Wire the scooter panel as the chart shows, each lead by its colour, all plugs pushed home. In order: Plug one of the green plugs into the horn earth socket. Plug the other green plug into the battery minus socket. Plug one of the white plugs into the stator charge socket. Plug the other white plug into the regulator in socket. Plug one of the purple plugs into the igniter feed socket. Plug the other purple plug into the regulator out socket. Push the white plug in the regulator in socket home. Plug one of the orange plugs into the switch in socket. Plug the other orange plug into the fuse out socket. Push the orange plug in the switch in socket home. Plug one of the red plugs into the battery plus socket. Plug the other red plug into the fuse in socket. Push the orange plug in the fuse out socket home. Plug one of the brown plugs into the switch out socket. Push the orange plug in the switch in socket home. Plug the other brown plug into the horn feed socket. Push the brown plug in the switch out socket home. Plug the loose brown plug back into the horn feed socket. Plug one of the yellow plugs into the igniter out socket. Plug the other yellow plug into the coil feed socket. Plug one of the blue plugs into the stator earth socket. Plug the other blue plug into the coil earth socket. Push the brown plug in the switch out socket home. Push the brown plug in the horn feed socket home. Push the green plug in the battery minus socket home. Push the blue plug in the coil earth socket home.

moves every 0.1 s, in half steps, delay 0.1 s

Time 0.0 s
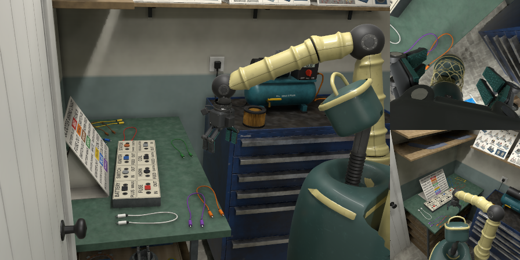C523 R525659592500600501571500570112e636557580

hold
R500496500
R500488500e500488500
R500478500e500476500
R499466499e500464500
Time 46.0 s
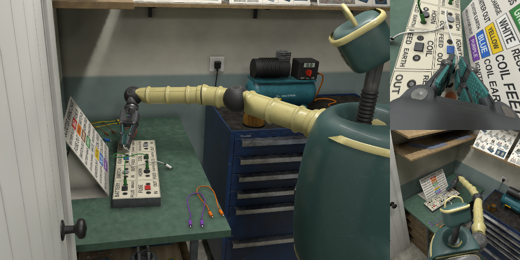C523 R426686648494570429400500508011e544633655

R500504503
R500500508
R501498513
R501496516
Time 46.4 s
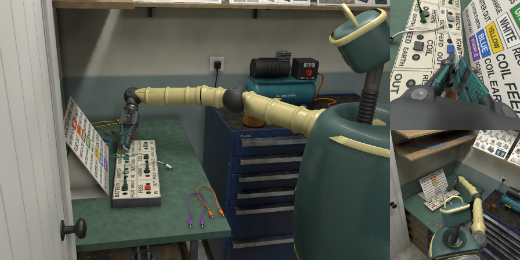C523 R426685648495570429400500508011e544634654

R503496517
R501500516
R501500516
R503502517
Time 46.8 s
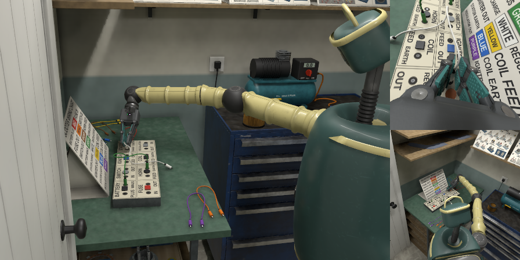C523 R426684650495570428400500507011e543634653

R503504517
R503506517
R501508516501502499490
R501512513
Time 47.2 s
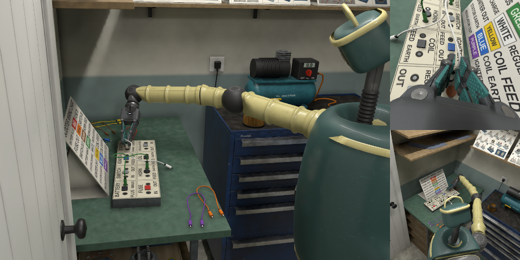C523 R426684652494569428400500508011e542634653

R501518510
R501522507
R501526507504500499500
R501528507
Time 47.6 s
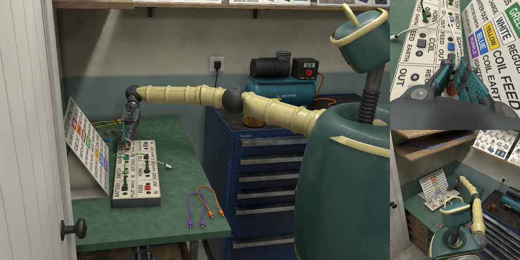C523 R426684652494569428400499508011e543634653

hold
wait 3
R501508501
R500488497
R501470499
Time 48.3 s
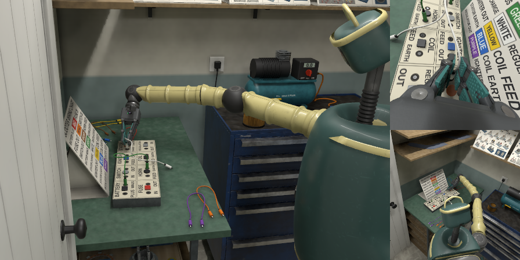C523 R426684652494570429400500508011e543633654

R501454499
R500458500
R497476503
R497504500
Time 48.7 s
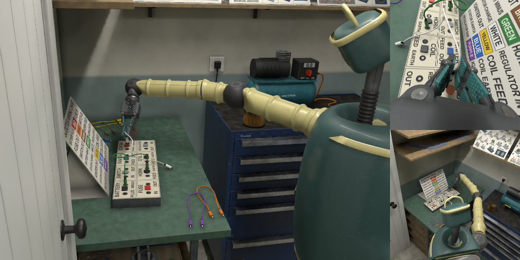C523 R426676652494570429400500508011e543629653

R499522496
R500522494
R500512494
R501506499
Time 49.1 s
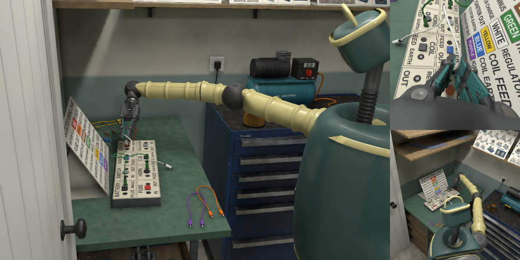C523 R426680651494570429400500508011e543631653

hold
R501500499
R500500497
hold
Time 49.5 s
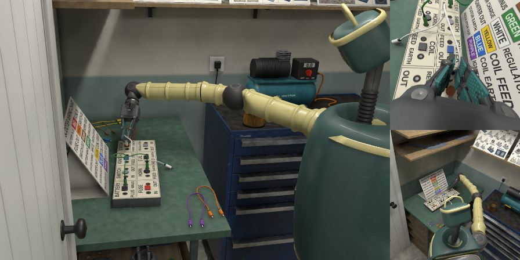C523 R426680651494570429400500508011e543631654

hold
R500510497501500499504
R501520496
R501522496
R501514499
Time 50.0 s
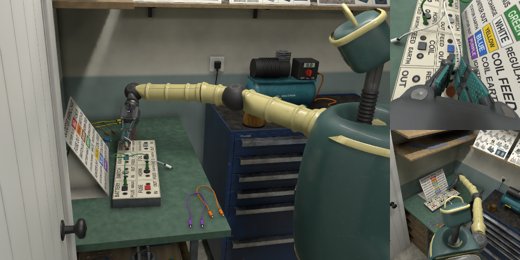C523 R426683651495571429400501508011e543632654

R500508500
R501508501
R501508504500500500500
R501510507
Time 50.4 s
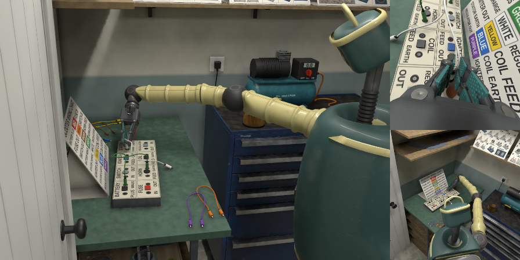C523 R426684651494570429400500508011e543633654

R501510510
R500510511503500500490
R501512510
R501516507
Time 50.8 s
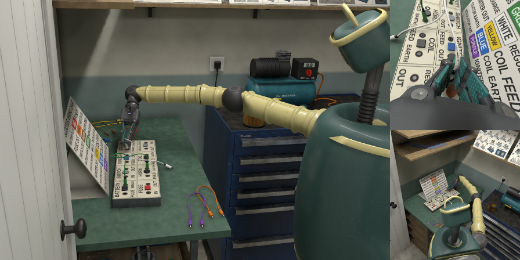C523 R426684651494570429400500507011e543633653

R501520507e501514504
R501524507
hold
hold
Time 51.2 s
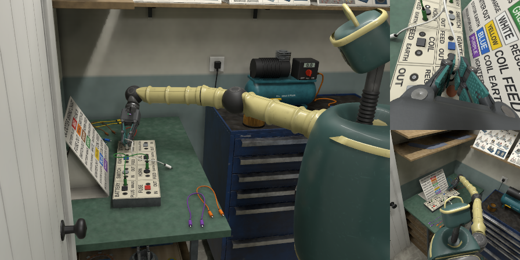C523 R426686652494570429400499508011e543635653

hold
hold
hold
R501516507
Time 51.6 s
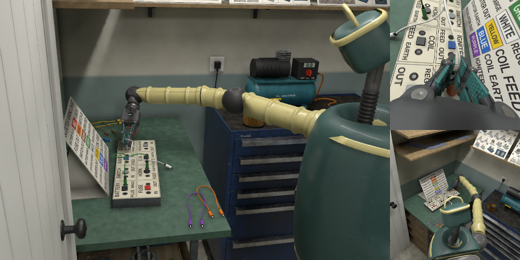C523 R427686652494570429400499508011e543635654

R501516510
R501516510
R501516510
hold
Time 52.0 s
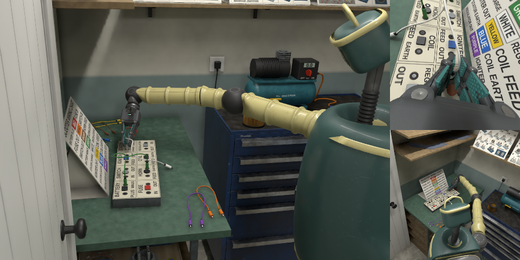C523 R427686652494570429400499507011e543635653

hold
hold
hold
hold
R501508504
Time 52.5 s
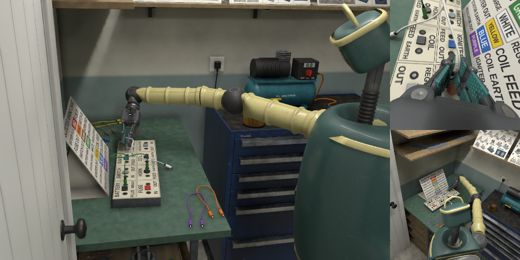C523 R427686653494570429400499508011e542635653

R501502501503502497515
R501500501
hold
R499496496
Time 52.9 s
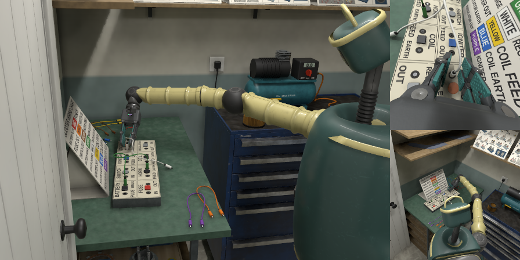C523 R427686653494570429400500509026e543635654

R499496496
R499488510503498500500
R502474527508498500500
R503458537521500499500
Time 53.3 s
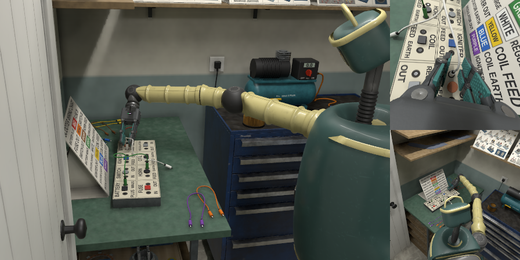C523 R427683656495572431400500508026e542633652

R506448542530500498500
R506440551534500497500
R506444551535504496500
R514454528530518496500
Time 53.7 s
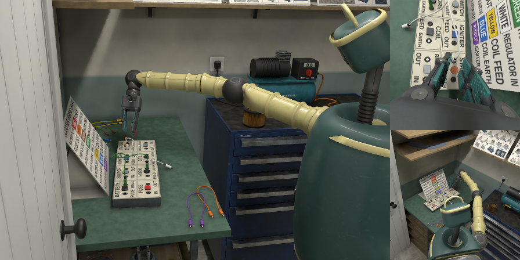C523 R428672666496586450400500509026e543620652

R528462506520532497500
R541472487514544497500e598438572
R541486467513552496500
R541496453511556494500
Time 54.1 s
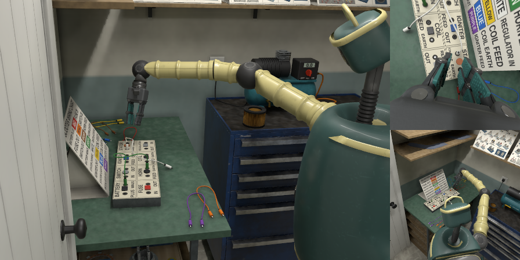C523 R435666664485592465408500538026e562606665

R544498448513558493500
R546498448513560490500
R545500449510560487500e540432497
R544502450510562484500e527434487
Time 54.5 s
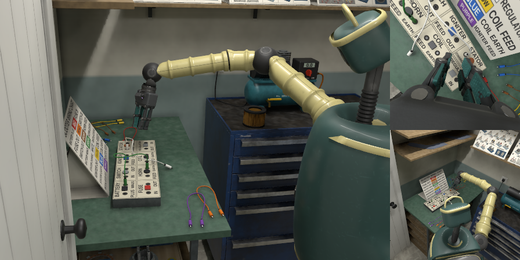C523 R444666653479596482433500575026e574590668

R544502453510562484500e514434477
R545500455507560484500
R545502455506560483500
R547506456504560482500
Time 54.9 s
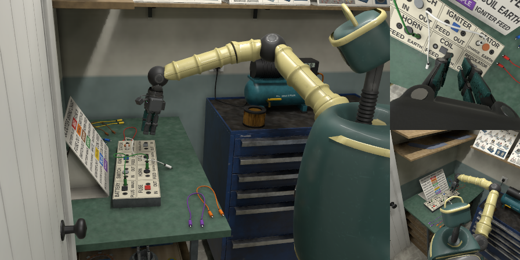C523 R454667644485599496473500596026e577576662

R547512456501560482500e491452463
R544518462499558482500e489466469
R535526470499554482500e483480475
R525530480499540487500
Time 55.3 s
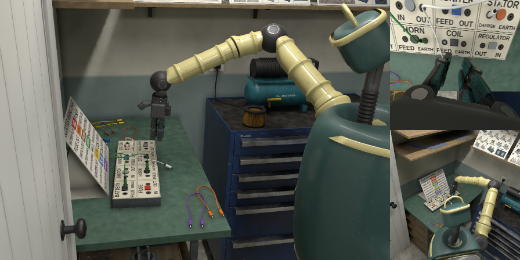C523 R463671636496600500516500599026e575568655

R513524487499520493500
R507516496499508496500
R501508499499504499500
R500506497500502500500
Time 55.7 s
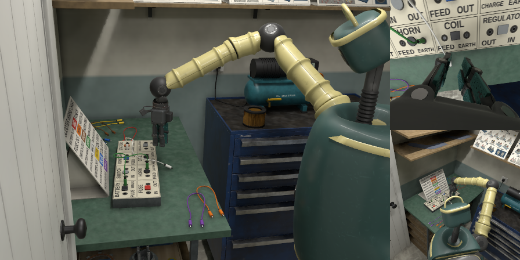C523 R465675634500600500527500596026e573568654

R501504499
R501502499
hold
hold
hold
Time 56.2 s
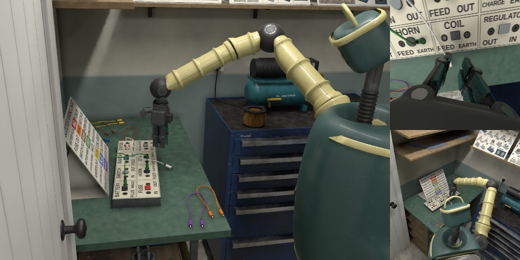C523 R465676634500600500527500596026e573568654

R511498497500490500500
R524498493500480500500
R537498491500470500500
R542500489500464500500e534504523
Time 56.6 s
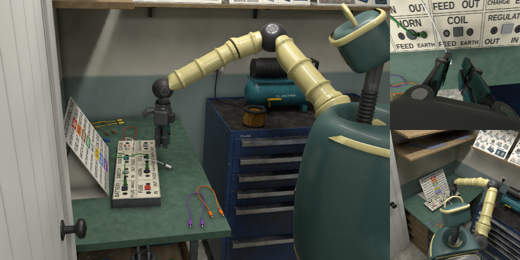C523 R470676633500600500514500599026e577568656

R542500489500464500500e535506524
R541500490500466500500e533504521
R531498491500474500500e524502515
R520500494499484499500
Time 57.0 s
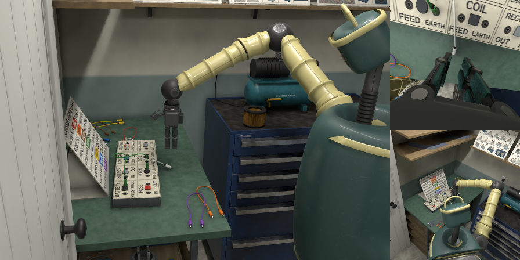C523 R478676631499600500489500599026e584568661

R508508497499492499500
R501516499
R500530500
R500544500
